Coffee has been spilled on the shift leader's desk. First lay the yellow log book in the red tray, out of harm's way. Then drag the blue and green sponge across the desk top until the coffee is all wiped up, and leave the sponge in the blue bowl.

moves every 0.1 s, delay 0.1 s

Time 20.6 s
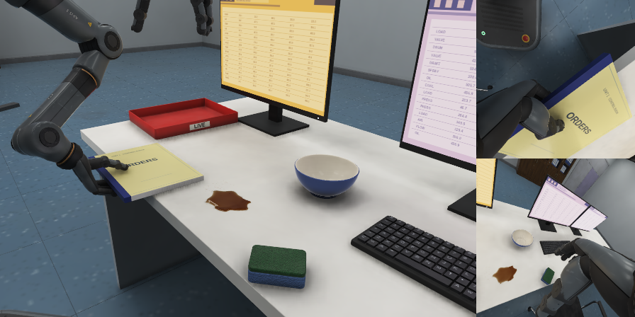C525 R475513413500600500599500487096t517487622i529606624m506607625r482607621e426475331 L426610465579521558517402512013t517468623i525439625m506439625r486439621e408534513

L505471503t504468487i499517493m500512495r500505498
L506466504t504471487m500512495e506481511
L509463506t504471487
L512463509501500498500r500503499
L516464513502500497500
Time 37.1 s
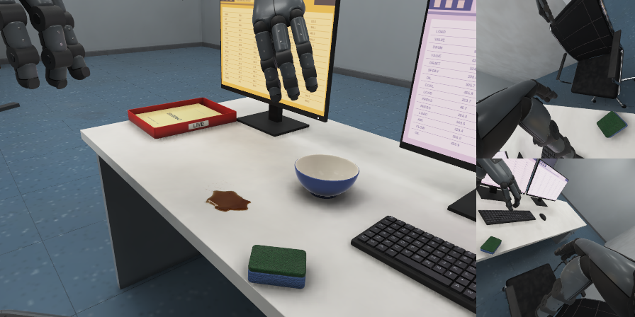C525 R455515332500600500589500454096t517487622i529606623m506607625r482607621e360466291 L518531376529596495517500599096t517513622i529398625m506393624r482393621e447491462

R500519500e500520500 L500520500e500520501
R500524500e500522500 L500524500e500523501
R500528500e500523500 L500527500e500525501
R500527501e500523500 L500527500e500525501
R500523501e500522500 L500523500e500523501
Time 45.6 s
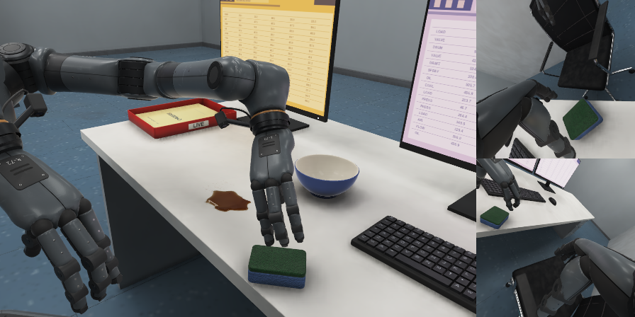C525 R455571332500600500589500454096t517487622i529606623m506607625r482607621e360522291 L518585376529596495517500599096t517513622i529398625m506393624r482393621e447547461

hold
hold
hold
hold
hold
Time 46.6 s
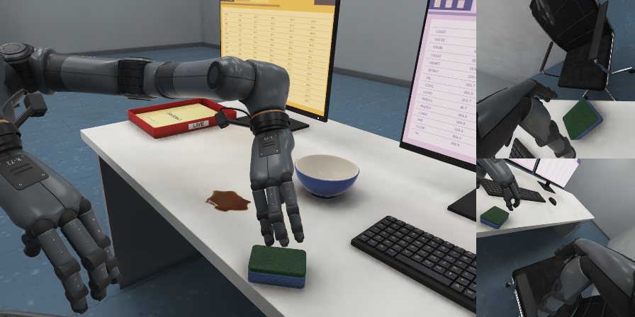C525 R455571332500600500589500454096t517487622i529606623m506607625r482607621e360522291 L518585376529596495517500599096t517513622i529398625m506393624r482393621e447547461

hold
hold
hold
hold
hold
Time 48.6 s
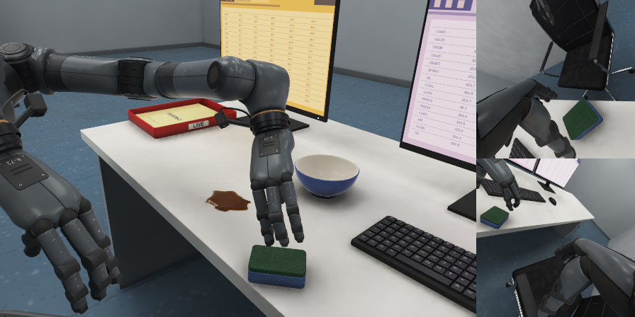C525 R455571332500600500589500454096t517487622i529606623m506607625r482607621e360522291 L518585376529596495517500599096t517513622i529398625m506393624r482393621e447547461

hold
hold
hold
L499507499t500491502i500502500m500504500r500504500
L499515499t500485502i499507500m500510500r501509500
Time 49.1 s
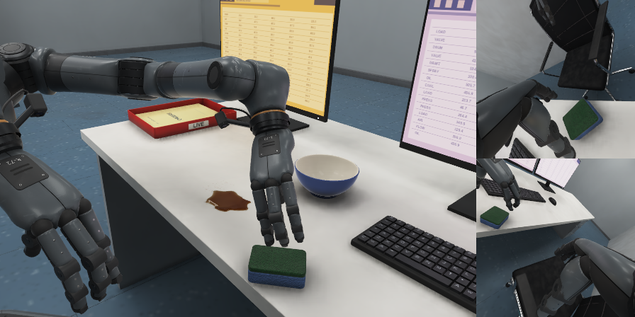C525 R455571332500600500589500454096t517487622i529606623m506607625r482607621e360522291 L518586376529596495517500599096t517512622i529398625m506393624r482393621e447547461

L498525498t500484501i499510499m500512500r501511500
L498533497t500489500i499507499m500512500r501511500
L498536497t500491499i499507499m500512500r501511500
L499532498499500499500t500488500i499510500m500512500r501511500
L499525499t500485500i499511500m500512500r501511500
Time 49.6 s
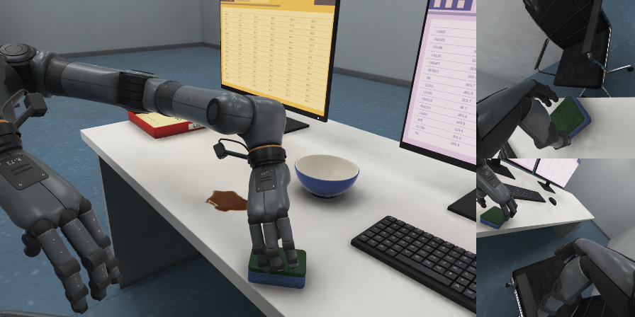C525 R455571332500600500589500454096t517487622i529606623m506607625r482607621e360522291 L517602374528596495517500599065t517493624i527411625m506411624r484410621e446554461

L500517500t500496500i500502500m500512500r501511500
L500513501t501492500i500501500m500501500r500504500
L501510501t503480498i499508500m500503500
Lt504467494i499515499m500505499r500502500
L500507501t504467494i499515499m500507499r500504500
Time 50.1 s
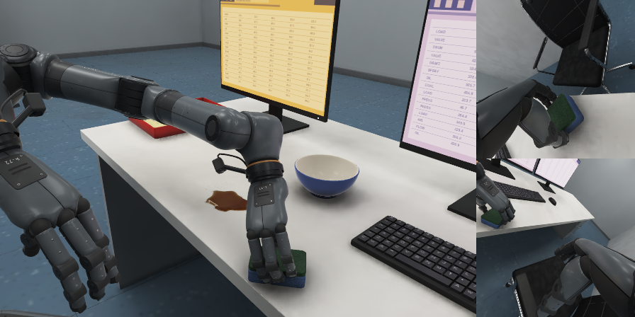C525 R455570332500600500589500454096t517487622i529606623m506607625r482607621e360522291 L517606374530595494517501599056t516489623i527417625m506416625r484418621e445558461

L500506500501500502500t504467493i499518498m500510499r500505500
L500506499i499518497m500511498r500506499
Lr500506499
Lr500506499
Lm500506499r500506500
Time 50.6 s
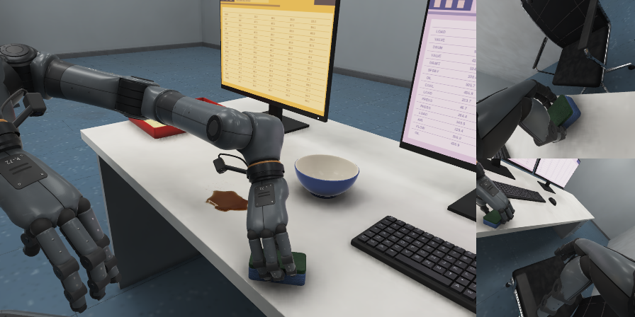C525 R455570332500600500589500454096t517487622i529606623m506607625r482607621e360522291 L517607374529595494517501599041t516479623i526422624m506421624r485422620e445558461

hold
L499501499t505473493i499518497m500510499r500506500
L499495499
L499485501i499518497m500510499r500506499e502490505
L498474505t503478494i499516497r500505499
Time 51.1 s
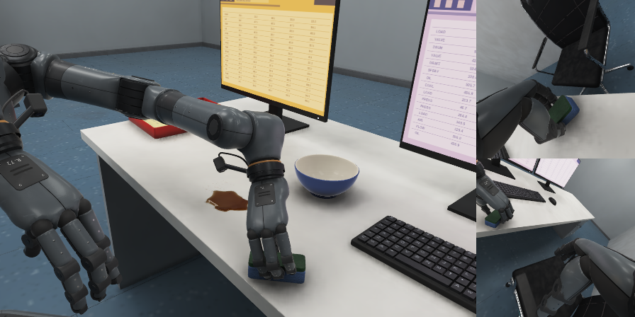C525 R455571332500600500589500454096t517487622i529606623m506607625r482607621e360522291 L517606374529596495517500599031t518474623i526425624m506426624r485426621e445558461

L493472514t502483495i499512498m500506499
L488475523t501487497i500508498m500504499r500503500
L484483535t501492498i500506499m500501500
L481491542t500494499i500504500r500502500
L479497546t500496499i500503500
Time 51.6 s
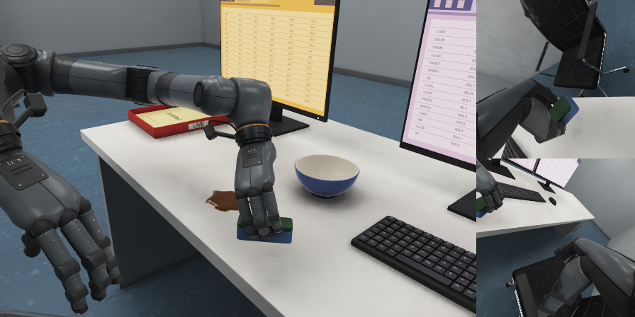C525 R455571332500600500589500454096t517487622i529606623m506607625r482607621e360522291 L511593386529595495517500599030t518474623i526426624m506427624r485428621e446554476

R499500500 L478501548t500496499i500504499e485501552
L479506546t500496499m500501499r500501500
L480512542i500504499
L482517537t500493499
R500500500 L485519532t500489498i500505499
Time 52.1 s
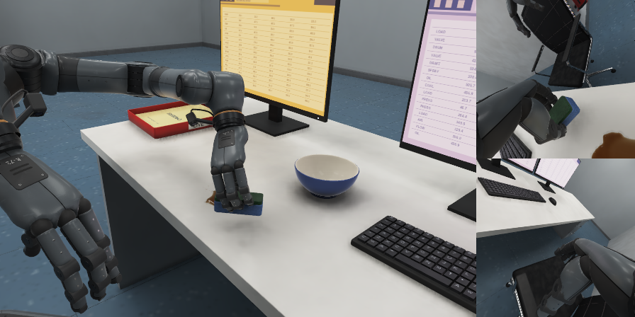C525 R455571332500600500589500454096t517487622i529606623m506607625r482607621e360522291 L500596411530595494517501599034t517477623i526426624m506426624r485428621e437556503

L490515523t501487497i500506499m500502500r500502500
L494510514i500507499m500503500
L497505506t501485497i500509499m500505500
L499501502t501486497i500509499m500505499r500503499
Li500509499r500503499
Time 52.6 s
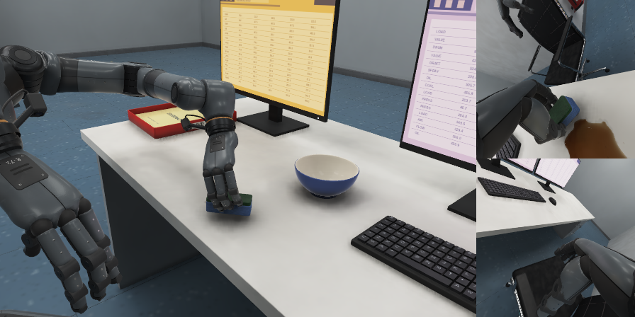C525 R455571332500600500589500454096t517487622i529606623m506607625r482607621e360522291 L496602420529595494517501599033t517476623i526426624m506426625r485428621e430558513

Lt500488498i500508499m500504499r500503499
L500501500t500489498i500507499m500503499r499502500
L500504500i500506499r499502500
L500507500i500506499r499502500
L500512500i500506499r499502500
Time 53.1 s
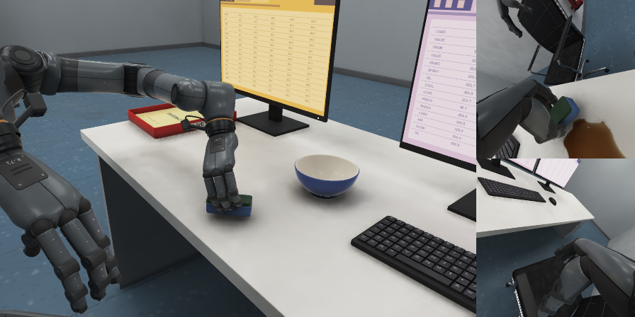C525 R455571332500600500589500454096t517487622i529606623m506607625r482607621e360522291 L496603420529596494517501599033t517476623i526427625m506427624r485428621e430559513

L500516502
L501515505
L501513510
L503514516
L504510519501500501500
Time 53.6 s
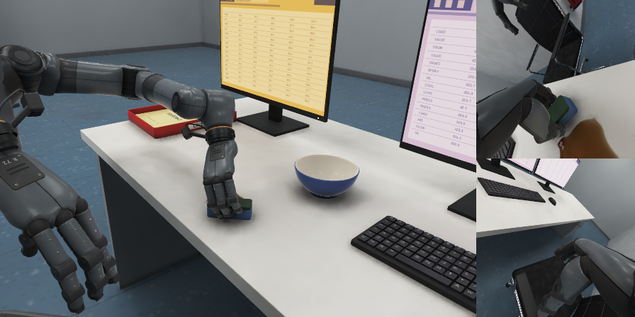C525 R454570332500600500589500454096t517487622i529606623m506607625r482607621e360522291 L496608422530595494517501599033t516476623i526426625m506426624r485428621e429561513

L503507521t502490498i501506499r499503499
L503507521
L503507520
R501500500 L503507521i500508499r499502500
L503507522
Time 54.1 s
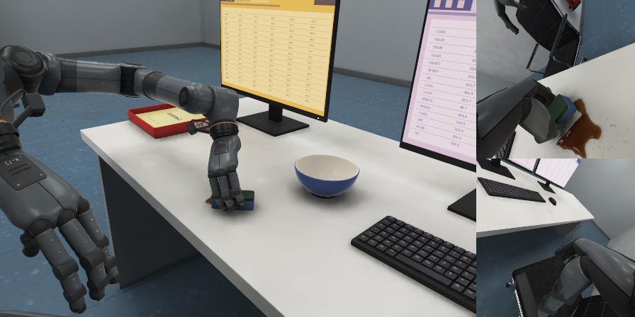C525 R455571332500600500589500454096t517487622i529606623m506607625r482607621e360522291 L498608431530595494517501599033t517475623i526425624m506426624r485428621e426560517

L504507522e494496507
L504507521i501508499r499503499e495496506
L504507521i501507499r499503499e495496506
L503507522i501507499r499503499e494498506
L502507521i501507499r499502500
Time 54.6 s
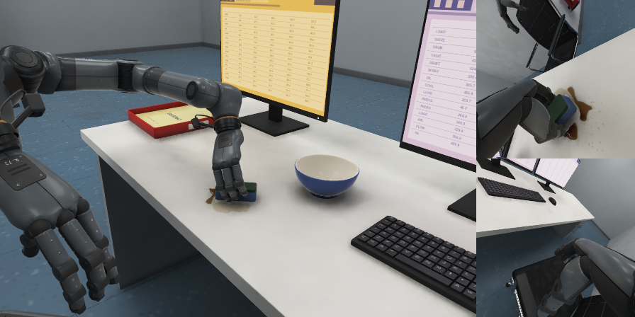C525 R455571332500600500589500454096t517487622i529606623m506607625r482607621e360522291 L500608441530595494517501599033t517475623i526425624m506426624r485427621e423558521

L500507521i501508499r499502500
L496507520i501507499r499502500
L490507518i501508499r499503499
L485507514i501507499r499503499
L484507504i501507499r499503499
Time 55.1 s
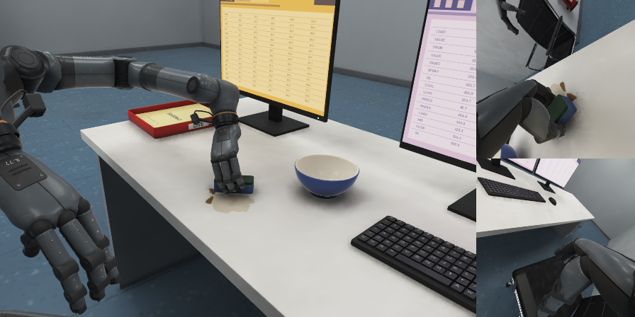C525 R455571332500600500589500454096t517487622i529606623m506607625r482607621e360522291 L498608450530595494517501599033t516475623i526425624m506426624r485427621e418556525

L486507493i501506499r499502500
L489507481t503489498i501506500r499502500
R501500500 L492507472i501505500r499502500
L493507467i501504500m500502500r499502500
R501501499 L494507466i501503500m500501500r499502500e513505489
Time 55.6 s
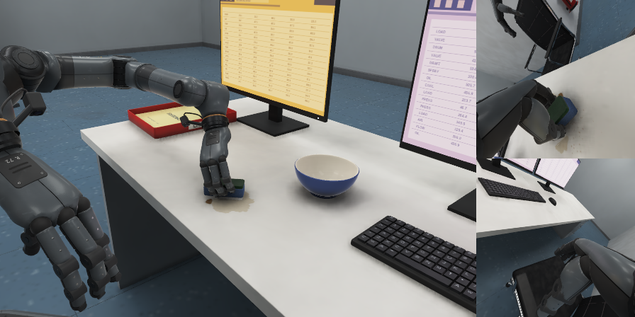C525 R455570332500600500589500454096t517487622i529606623m506607625r482607621e361522291 L492608443530595495517500599033t516477623i526428624m506428624r485428621e417556526

L494507467
L494507467
L494507469i501503500r499502500
L494505472i501503500r499502500
L496499480i501504500r499502500
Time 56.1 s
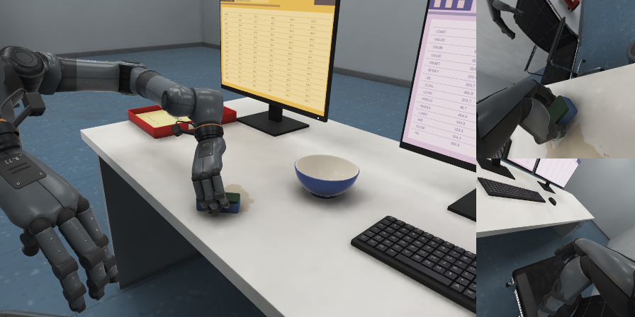C525 R455570332500600500589500454096t517487622i529606623m506607625r482607621e360522291 L489608426530595495517500599033t516477623i526428624m506428624r485429621e424559520

L497489488i501504500r499502500
L499473494i501506499r499502499
L500461499i501507498m500503499r499503499
L503460502500498500500i501507498r499502499
L509465504499495500500i501507499r499501500
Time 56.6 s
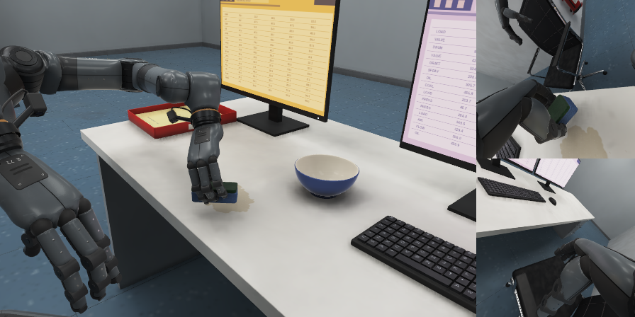C525 R455570332500600500589500454096t517487622i529606623m506607625r482607621e360522291 L489596421529596495517500599033t518476623i526426624m506427624r485429621e427556517

L520477508499491500500i501507499r499501500e503487499
L529487511500487500500i501507499r499501500
L536493513500484500500i501507499m500502500r499502500
L539497514500482500500i501507499r499502500
L539498515500481499500t500488498i501507499r499502500
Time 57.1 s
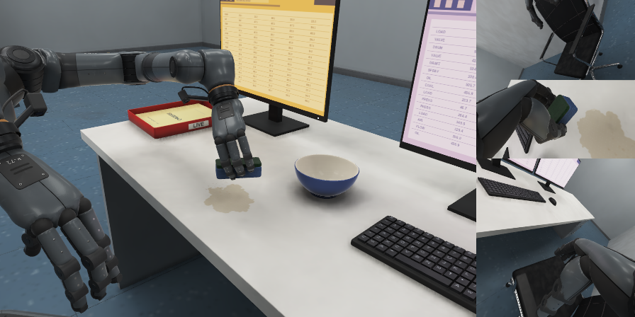C525 R455570332500600500589500454096t517487622i529606623m506607625r482607621e360522291 L503586427529596501494501600033t518476623i526426624m506427624r485429621e429551516

L540498515500481499500i501507499r499502499
L540498515500481499500i501507499r499502499
L540498515500481499500i501507499r499502499
L540498515500482499500i501507499r499502500
L540498516500482499500i501507499r499501500
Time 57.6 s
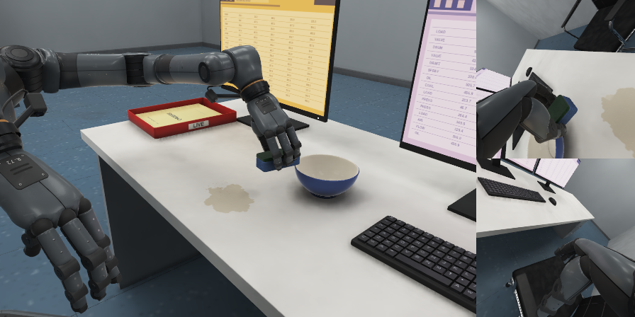C525 R455570332500600500589500454096t517487622i529606623m506607625r482607621e360522291 L525585436526596511459500591033t517476624i526426624m506427624r485429621e434551509

L540497516500481499500i501507499r499502500
L540497515500481499500t501489497i501507499r499502500e514493475
L538498514500482499500i501507499m500503499r499502500
L536498513500484499500i501507499r499503499
L527499510501488499500i501507499r499503499
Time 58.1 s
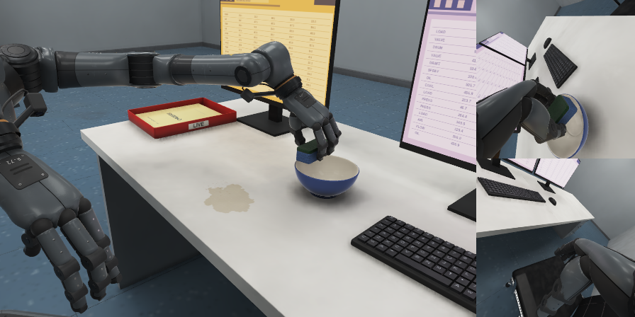C525 R455571332500600500589500454096t517487622i529606623m506607625r482607621e360522291 L547584444520596519430500572033t517476623i526426624m506427624r485428621e442548496

L517499507501492499500i501507499r499503499
L508499504500496499500i501506499r499502500
Li501506499r499501500
Li501506499r499502500
Li501507499r499502500
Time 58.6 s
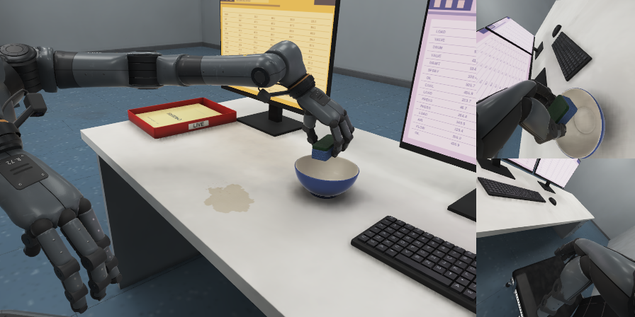C525 R455571332500600500589500454096t517487622i529606623m506607625r482607621e360522291 L553584447519596522423500564033t517476623i526426624m506427624r485429621e445547487

L500501499t500491498i501505499m500502499r499502500
L500505499t500497500i500502500m500501500r500501500
L499510498t500501500i500499500m500499500r500499500
L498516497t500501500i500499500r500498500
L498522497t500501500i500498500m500498500r500498500
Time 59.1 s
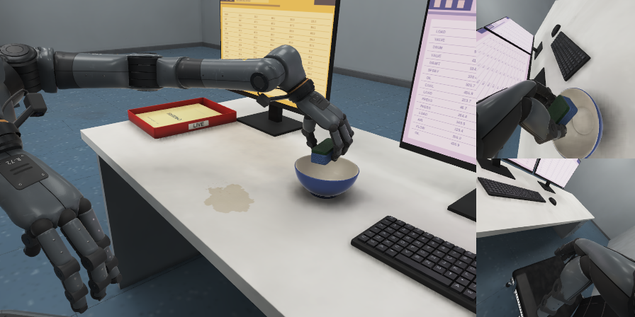C525 R455571332500600500589500454096t517487622i529606623m506607625r482607621e360522291 L553587446519596522423500564036t517478624i526425625m506426624r485428621e445548487

L498525498t500501500i500498500m500497500r500497500
L498524498t500506500i501494500m500494500r499493500
L499518499t500514500i501488500m500489500r499488500
L499512499t500519500i502484500m500485500r499486500
L500506500t500519500i501485500m500483500r499484500
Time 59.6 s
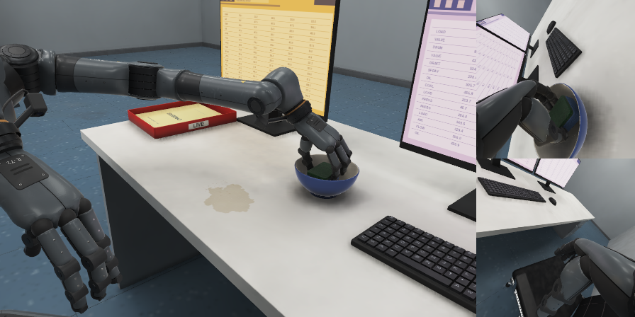C525 R455571332500600500589500454096t517487622i529606623m506607625r482607621e360522291 L552599445519596522423500564055t517488624i527415625m506417624r484418622e444554488

Li501490500r499488499
Li500496500m500494500
hold
Lr500499500
Lt500502500
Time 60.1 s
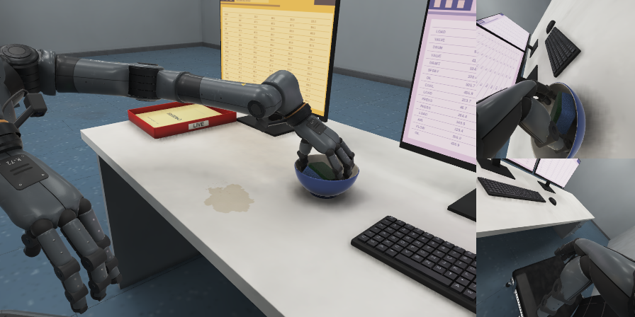C525 R455571332500600500589500454096t517487622i529606623m506607625r482607621e360522291 L552600445519596522423500564083t517502624i528403625m506403624r483403621e444555488

hold
L499498500
L499492500
L500485500
L500475500
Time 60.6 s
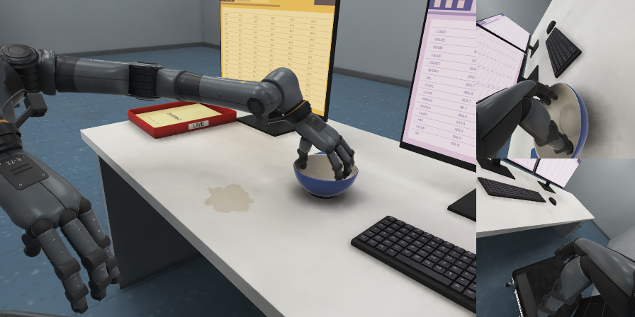C525 R455571332500600500589500454096t517487622i529606623m506607625r482607621e360522291 L552598445519596522423501564084t517504624i528403625m506403624r483403621e444554488

L499468501e502483502
L496462502
L495459504
L493458506
L492460506
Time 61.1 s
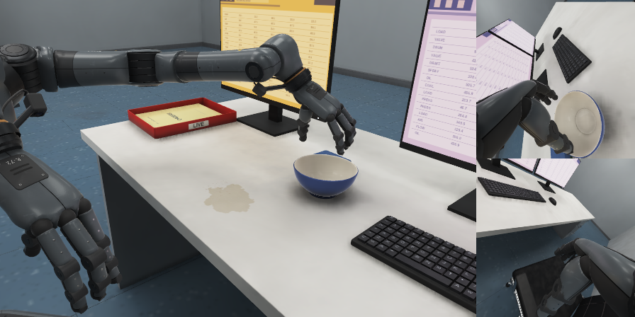C525 R455571332500600500589500454096t517487622i529606623m506607625r482607621e360522291 L551578446519596522423500564084t517504624i528403625m506403624r483403621e444546490

L493469505
L496480503
L498491502
L500498501
hold
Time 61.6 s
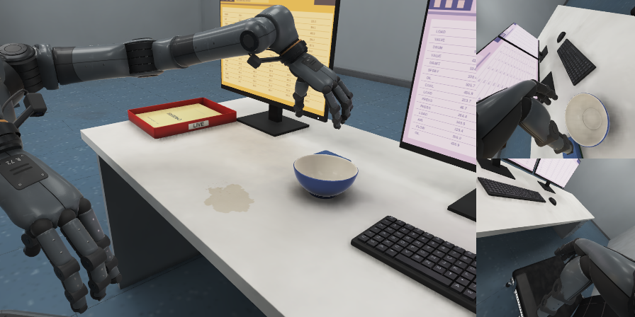C525 R455571332500600500589500454096t517487622i529606623m506607625r482607621e360522291 L548566448519596522424500564084t517504624i528403625m506403624r483403621e443540492

hold
L501501502498496500500t500503500i500496500m500496500r500496500
L503503506496493499500t500505499i501494500m500494500r499494500
L506506512493488499500
L509508517490483499500
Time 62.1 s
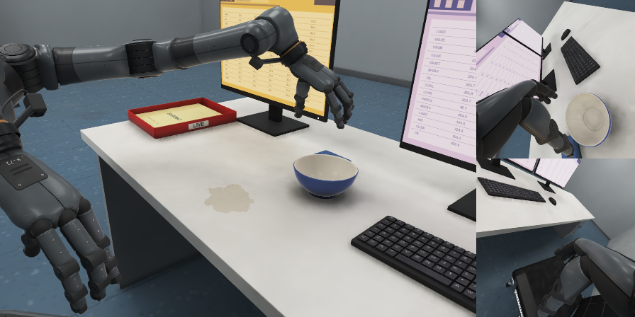C525 R455571332500600500589500454096t517487622i529606623m506607625r482607621e360522291 L549567450518596519419504558093t516507623i529398625m506398625r483399621e443541493

L511508520488480498500
L511509521487479498500e496507509
L511510521487478498500e496506508
L511511521487478497500
L511510521487479497500
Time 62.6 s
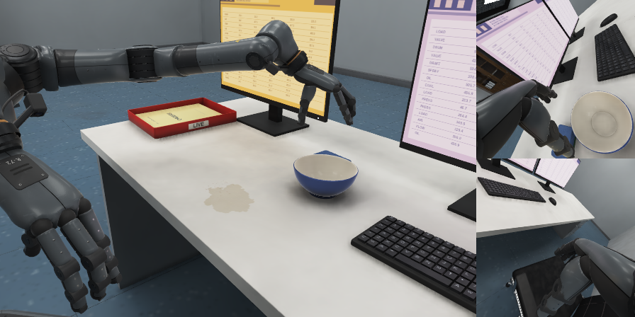C525 R455571332500600500589500454096t517487622i529606623m506607625r482607621e360522291 L555572460516599503403515520095t516509623i529397625m506397624r482397621e441545497

L510509522487479498500
L510510521486478498500
L510511520486478498500
L510514520487478498500
L509517518487478498500
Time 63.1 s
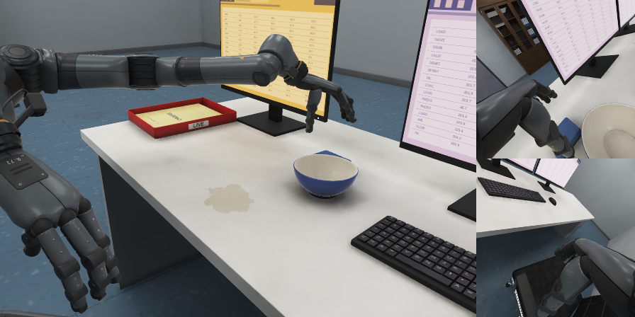C525 R455571332500600500589500454096t517487622i529606623m506607625r482607621e360522291 L561578471522596485405518475095t516509623i529397625m506397624r482397621e440550498

L508520516488479498500
L506521514490482498500
L504517510492487498500
L503511506495491499500
L501505502
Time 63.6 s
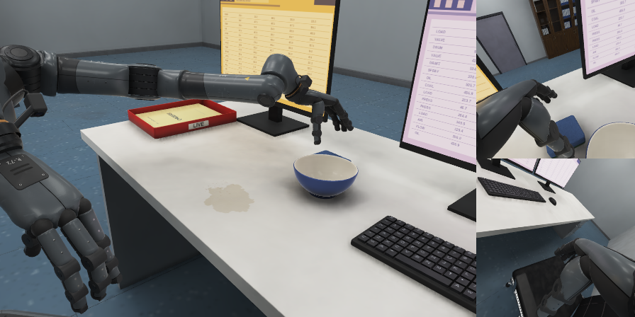C525 R455571332500600500589500454096t517487622i529606623m506607625r482607621e360522291 L565588479531592475419512442095t516509623i529397625m506397624r482397621e441557496

L500501500499499500500
hold
hold
L500505500t500495501i500503500m500503500r500503500
L499513499t500489501i499509500m500509500r501508500
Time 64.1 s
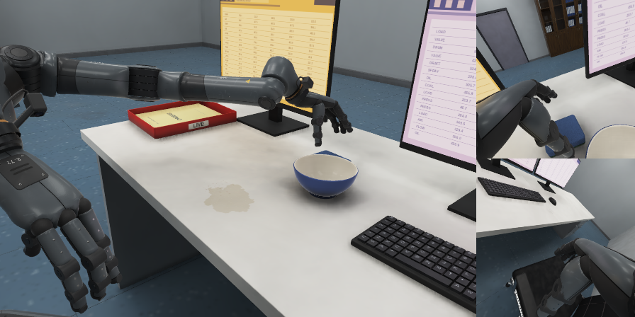C525 R455571332500600500589500454096t517487622i529606623m506607625r482607621e360522291 L565589479532591474421511440095t516509623i529397625m506397624r482397621e441557495

L499522499500499500500t500486500i499512500m500512500r501512500
L499528500t500489500i499511500m500512500r501512500
L499529500t500491500i499511500m500512500r501512500e498509499
L499525500t500489500i499511500m500512500r501512500
L499517501t500488500i499511500m500512500r501512500
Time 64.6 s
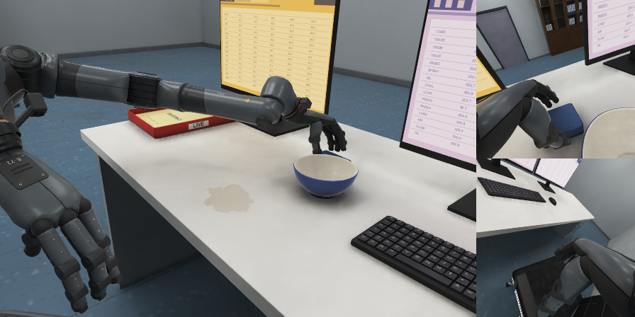C525 R455571332500600500589500454096t517487622i529606623m506607625r482607621e360522291 L565602479532591475421511440062t517492624i527414625m506414625r484413621e440562494

L499517500t500497500i500501500m500501500r501506500
L500515500499499501500t501492499i500503500m500502500r501507500
Lt500491499i500504500m500502500r501506501
Lt500490498i500506499
L500509500t499490498i500506499m500504499r501507501
